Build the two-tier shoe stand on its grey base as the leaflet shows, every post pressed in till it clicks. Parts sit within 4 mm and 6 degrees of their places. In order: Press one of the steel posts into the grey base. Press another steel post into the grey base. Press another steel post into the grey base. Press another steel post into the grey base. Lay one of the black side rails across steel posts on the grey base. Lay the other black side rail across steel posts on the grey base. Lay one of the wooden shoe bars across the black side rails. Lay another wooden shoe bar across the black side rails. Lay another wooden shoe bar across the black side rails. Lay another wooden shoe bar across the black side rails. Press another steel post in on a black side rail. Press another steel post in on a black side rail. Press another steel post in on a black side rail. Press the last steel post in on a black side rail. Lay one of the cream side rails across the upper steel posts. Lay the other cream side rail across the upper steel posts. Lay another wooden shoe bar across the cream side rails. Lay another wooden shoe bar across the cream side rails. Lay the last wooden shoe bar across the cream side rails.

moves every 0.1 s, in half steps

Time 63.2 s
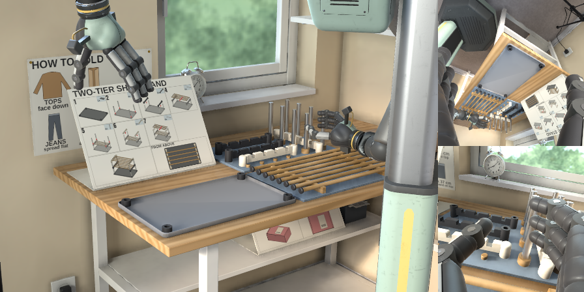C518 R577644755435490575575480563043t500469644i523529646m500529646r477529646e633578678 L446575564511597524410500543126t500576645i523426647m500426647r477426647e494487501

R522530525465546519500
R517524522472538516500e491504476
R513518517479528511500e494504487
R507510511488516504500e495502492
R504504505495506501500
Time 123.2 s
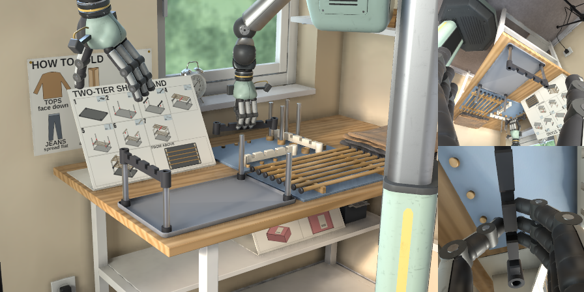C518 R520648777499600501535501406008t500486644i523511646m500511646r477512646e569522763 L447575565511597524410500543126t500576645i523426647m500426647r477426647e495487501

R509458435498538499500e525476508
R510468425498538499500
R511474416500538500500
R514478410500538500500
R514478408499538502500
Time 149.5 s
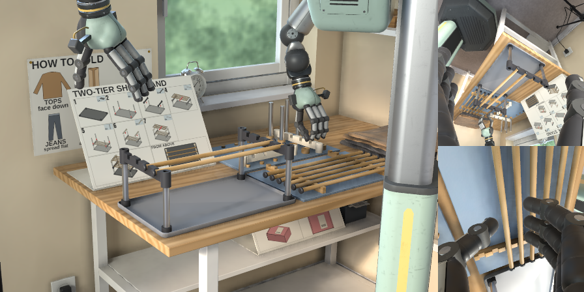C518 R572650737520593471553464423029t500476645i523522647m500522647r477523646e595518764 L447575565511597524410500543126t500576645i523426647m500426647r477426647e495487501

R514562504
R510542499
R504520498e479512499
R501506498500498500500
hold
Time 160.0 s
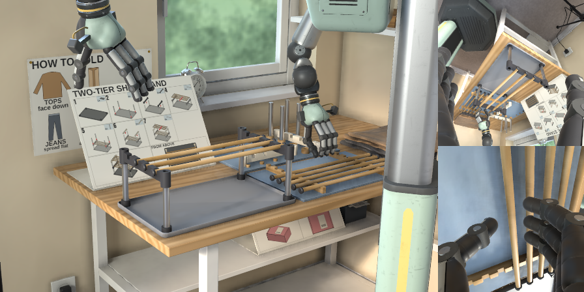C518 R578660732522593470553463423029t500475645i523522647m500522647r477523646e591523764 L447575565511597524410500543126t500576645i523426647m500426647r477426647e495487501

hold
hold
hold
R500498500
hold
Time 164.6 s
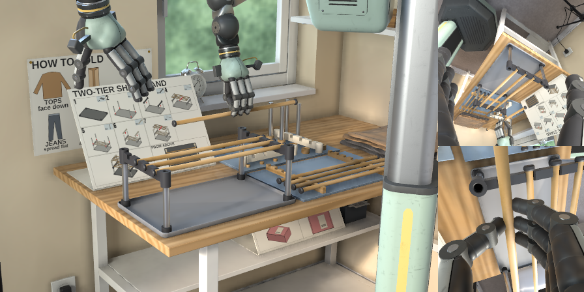C518 R511620699516597482551477417006t500486644i523509647m500509646r477509646e552523758 L447575565511597524410500543126t500576645i523426647m500426647r477426647e495487501

R415522440503494507500
R415524440503494507500
R418526439503494507500
R427528440503496507500
R436528440503496507500e437514439
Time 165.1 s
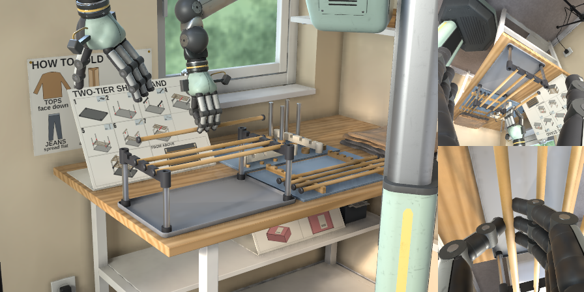C518 R488628683512598486556481419006t500486644i523509647m500509646r477509646e529529742 L447575565511597524410500543126t500576645i523426647m500426647r477426647e495487501

R454524452501498505500
R473516467500500504500
R492508486
hold
hold
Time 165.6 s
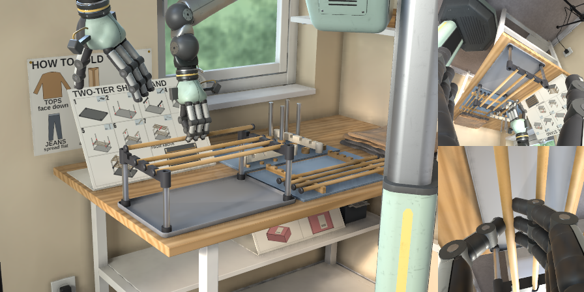C518 R483631677510599486556483419006t500486644i523509647m500509646r477509646e522531735 L447575565511597524410500543126t500576645i523426647m500426647r477426647e495487501

hold
hold
hold
hold
hold
hold
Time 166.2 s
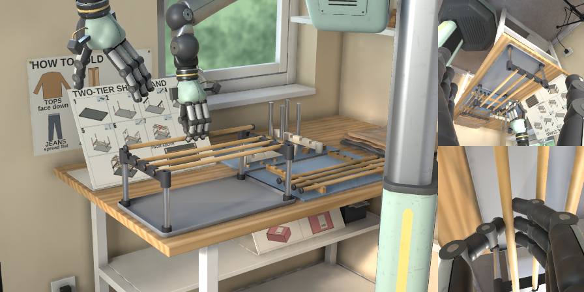C518 R483631677510599486556483419006t500486644i523509647m500509646r477509646e522531735 L447575564511597524410500543126t500576645i523426647m500426647r477426647e495487501

R506512501
R506524501
R504526500500502500500
R502520501
R503512502
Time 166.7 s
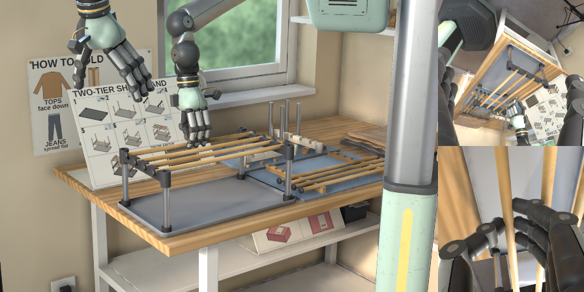C518 R483637677510599486556483419006t500486644i523509647m500509646r477509646e523534734 L447575565511597524410500543126t500576645i523426647m500426647r477426647e495487501

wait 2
Rt500522489i500486494m500488495r500487494
Rt500508497i500495498m500496498r500496498
Rt500499500i500501500m500501500r500501500
hold
R502498501i500501500m500501500r500501500
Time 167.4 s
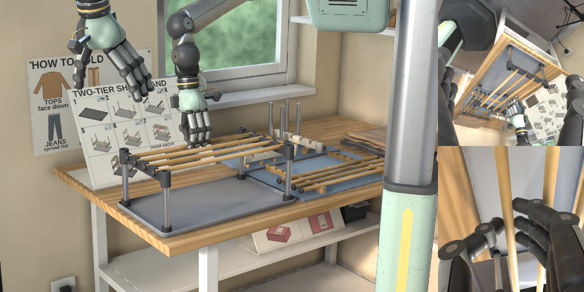C518 R483637677510599486556483419009t500484644i523510647m500511647r477511647e523534734 L447575565511597524410500543126t500576645i523426647m500426647r477426647e495487501

R502494501t500500499
R501480503t500498500i500503500m500503500r500503500
R499464506497502501500t500493500i500509500m500509500r500509500
R496448507485514498500t500487500i500513499m500512500r500512500
R498438511470530496500t500487501i500513500m500513500r500513500
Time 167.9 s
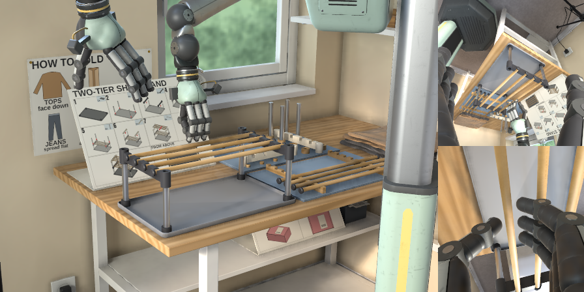C518 R482630677509598481552479417022t500478644i523517647m500518647r477518647e525532737 L447575564511597524410500543126t500576645i523426647m500426647r477426647e495487501

R501436517459540494500t500492501
R509438524455542494500t500497500i500505500
R524450533452544494500t500501500
R538462542451546496500
R558482556452544499500
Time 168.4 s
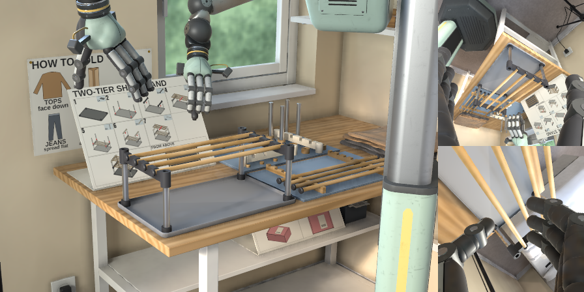C518 R486615684498582442517443419037t500472645i523526647m500526647r477526647e551531755 L447575565511597524410500543126t500576645i523426647m500426647r477426647e495487501

R569498567452544499500
R573508577450546498500e639486532
R567512578451544496500
R559516577452544494500
R550518572451544492500
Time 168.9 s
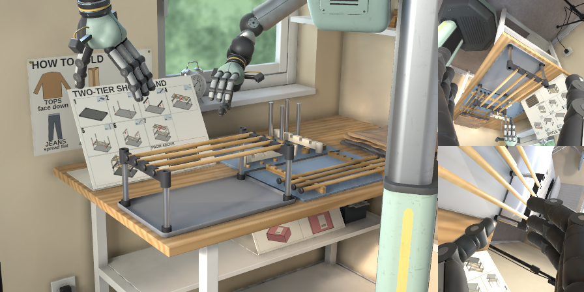C518 R502616702470551419488414450036t500472645i523526647m500526647r477527647e585529763 L447575565511597524410500543126t500576645i523426647m500426647r477426647e495487501

R546518572450544491500
R542518570451542489500
R540520569451540489500
R536520564452540490500
R535520558453540488500
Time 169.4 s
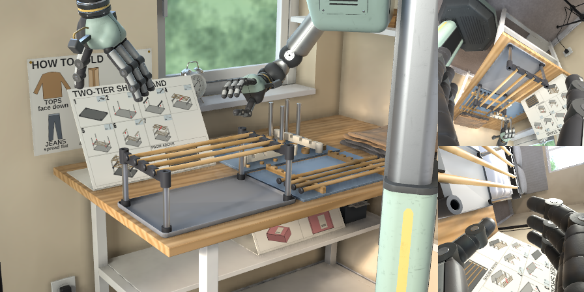C518 R512619721443519420469405500036t500472645i523526647m500526647r477527647e598536759 L447575565511597524410500543126t500576645i523426647m500426647r477426647e495487501

R535520558452540487500
R536522557452542490500
R538524558452546490500
R539526556452548490500
R540526554454548491500e556572419
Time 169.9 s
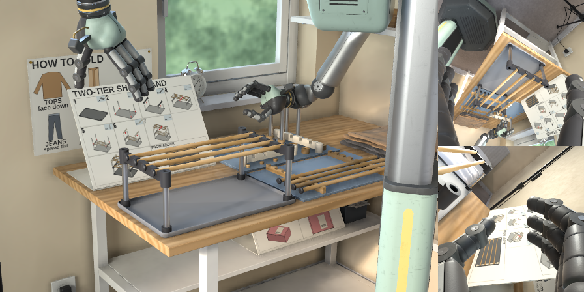C518 R520624738417496444470419551036t500472645i523526647m500526647r477527647e613555744 L447575565511597524410500543126t500576645i523426647m500426647r477426647e495487501

R541526553456550492500e550562418
R540528550456552492500
R542530546456554495500
R543530545458554496500
R544528543460554497500
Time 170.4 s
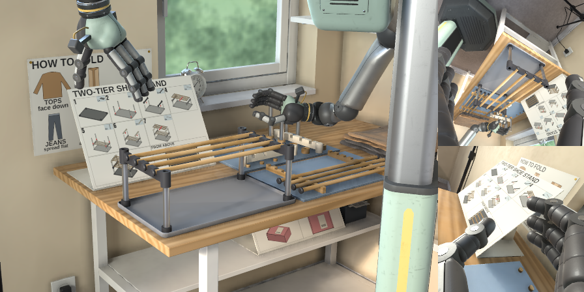C518 R530630752401488490498448585036t500472645i523526647m500526647r477527647e626568723 L447575565511597524410500543126t500576645i523426647m500426647r477426647e494487501

R546528544461556500500
R549528546463558503500
R551524547465558504500
R554522549465558507500
R558522551468558511500e498528426
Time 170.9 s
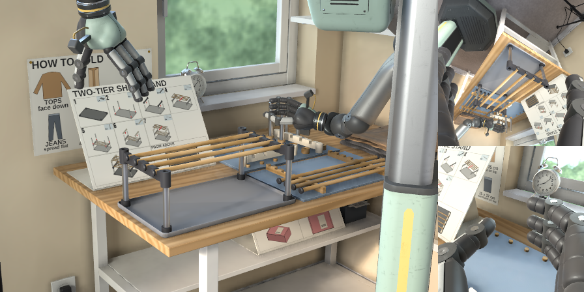C518 R543636766410490543544479587036t500472645i523526647m500526647r477527647e632574702 L447575565511597524410500543126t500576645i523426647m500426647r477426647e494487501

R559526557473560514500e480534432
R557532565477562512500
R549542569480560506500
R540548569483554501500
R529544557487542499500
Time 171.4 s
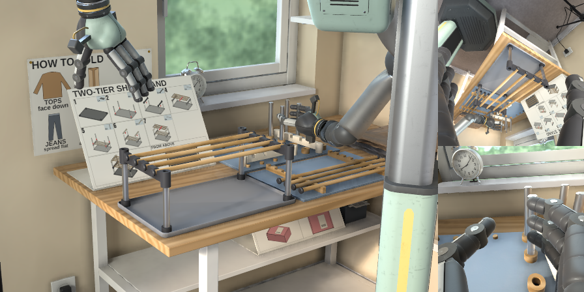C518 R558645785445496583584498555036t500472645i523526647m500526647r477527647e622583689 L447575565511597524410500543126t500576645i523426647m500426647r477426647e494487501

R518534539492530498500
R510522518496516500500
R504508505
R503502499498502499500
hold
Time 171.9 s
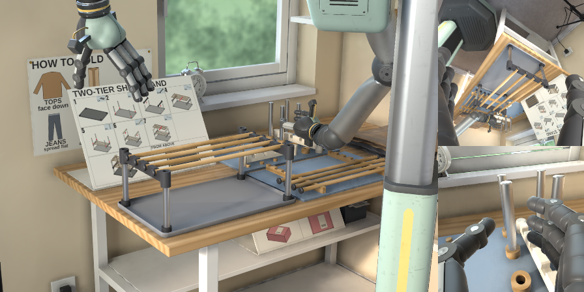C518 R560650790457499590590500543036t500472645i523526647m500526647r477527647e615587688 L447575565511597524410500543126t500576645i523426647m500426647r477426647e494487501

hold
hold
hold
R488500523t500503500i500497500m500497500r500497500
R479500543t500505500i500495500m500495500r500495500
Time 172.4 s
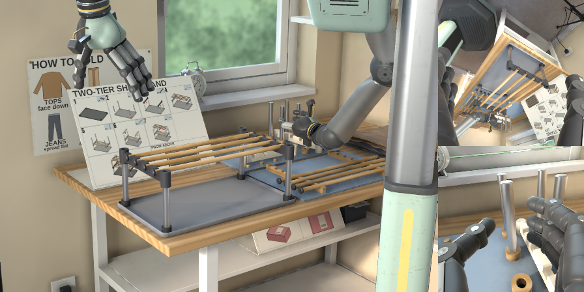C518 R558650793457499590590500543034t500473645i523525647m500525647r477526647e614587689 L447575564511597524410500543126t500576645i523426647m500426647r477426647e494487501

R478498548t500505500i500495500m500495500r500495500
R483500536t500505500i500495500m500495500r500495500
R492500521t500505500i500495500m500495500r500495500
R499498506t500505500i500495500m500495500r500495500
Rt500505500i500495500m500495500r500495500
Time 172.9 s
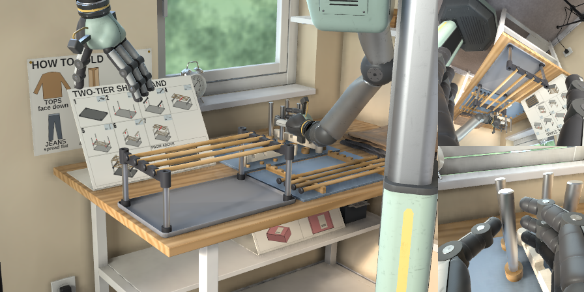C518 R555650800457500590590500543020t500480645i523518647m500518647r477518647e609588695 L447575565511597524410500543126t500576645i523426647m500426647r477426647e494487501

Rt500505500i500495500m500495500r500495500
Rt500505500i500495500m500495500r500495500
Rt500505500i500495500m500494500r500495500
R502500501t500500499i500499500m500494500r500494500
Rt500506498i500496499m500497499r500497499
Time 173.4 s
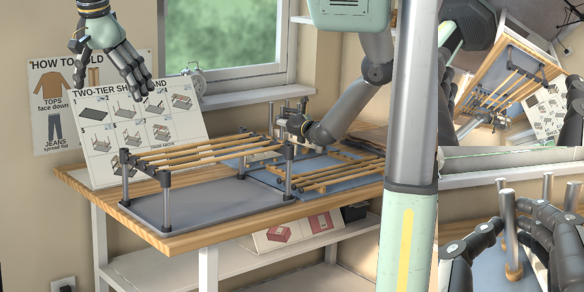C518 R555650800457500590590500543013t500482645i523514647m500513648r477513647e609588695 L447575565511597524410500543126t500576645i523426647m500426647r477426647e494487501

Rt500518492i500491496m500491496r500491496
Rt500530484i500485493m500486493r500487493
R502496501t500532481i500483492m500484492r500484492
R502480501t500531482m500483492
R501458498
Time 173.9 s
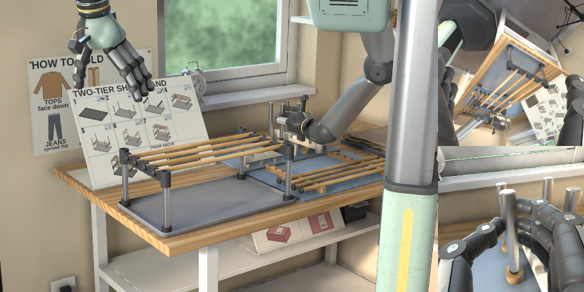C518 R555647800457500590590500543009t500485644i523513646m500512647r477512646e611587695 L447575565511597524410500543126t500576645i523426647m500426647r477426647e494487501

R496436488500494500500r500483493e567472501
R483424474500488500500e580464504
R466432452502482501500e568466499
R450448432502478501500
R440460422502476501500
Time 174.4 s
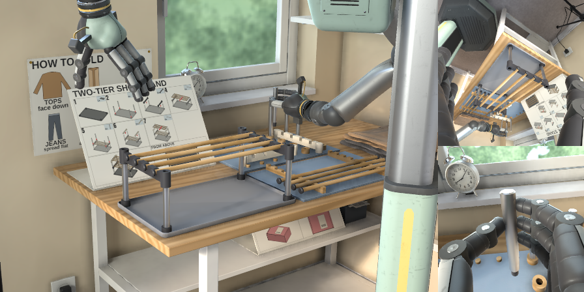C518 R546631788445500583583499555009t500485644i523513646m500512647r477512646e628579693 L447575565511597524410500543126t500576645i523426647m500426647r477426647e494487501

R436470417500478500500
R436476417500478500500
R436480417502478501500e510492499
R438482416501478503500e505496503
R437484418499480502500
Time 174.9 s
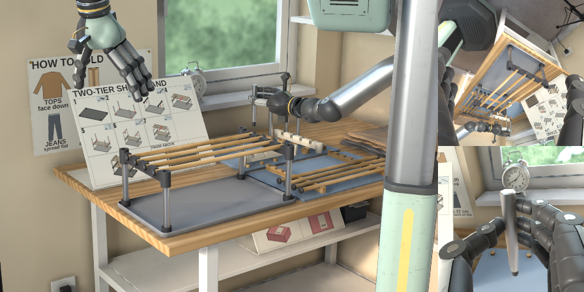C518 R527625765430500571571500570009t500485644i523513646m500512647r477512646e633577692 L447575565511597524410500543126t500576645i523426647m500426647r477426647e494487501

R436484417500480500500
R436484417500480500500
R436484417500480500500
R434484416500480500500e487506506
R436484417502480501500e485508510
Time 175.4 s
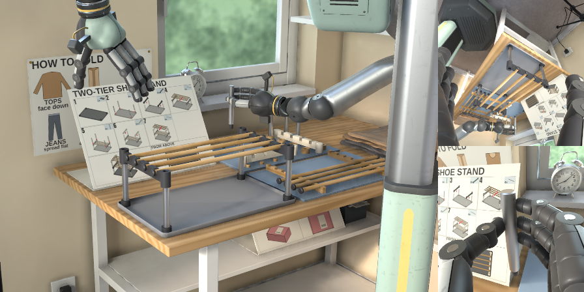C518 R509621741418500557557499582009t500485644i523513646m500512647r477512646e631578691 L447575565511597524410500543126t500576645i523426647m500426647r477426647e494487501

R436482417502478501500
R436484417499478502500
R437484418499480502500
R437482418500480500500
R436484417500480500500
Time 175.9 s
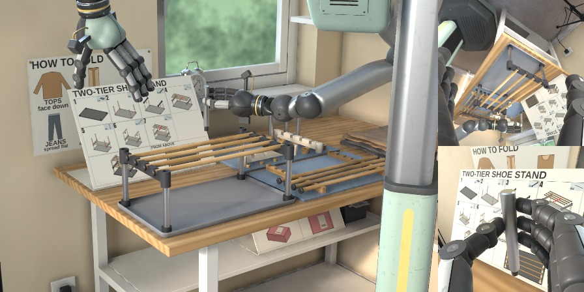C518 R490617718409500541541499591009t500485644i523513646m500512647r477512646e625582691 L447575565511597524410500543126t500576645i523426647m500426647r477426647e494487501

R436484417500480500500e464516506
R436484417500480500500
R435484419500478500500
R436484417500478500500
R436482417500480500500t500529484r500483492
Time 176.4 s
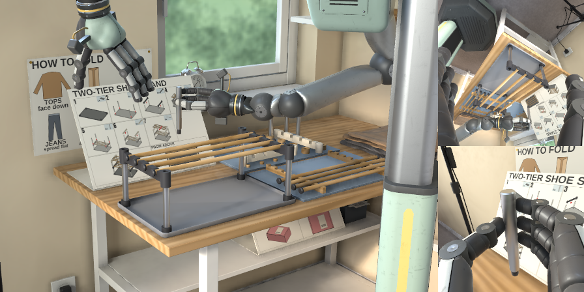C518 R472613695403500524524499597009t500485644i523513646m500512647r477512646e614586691 L447575565511597524410500543126t500576645i523426647m500426647r477426647e494487501

R436482417500480500500
R436484417498480499500e443518498
R436484417498480499500
R435486419500478500500
R436486420500478500500
